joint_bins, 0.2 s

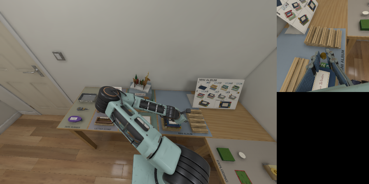R joints -57 78 -62 142 138 23 136, 385 -210 121, 27 -66 -70, -93 -38 0, 21. Torso joints 446. Base. Camera 1 139 785, 71 3 -71, 5 -100 0

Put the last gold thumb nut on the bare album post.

108 105 145 130 128 93 142 23 128 128 128 128
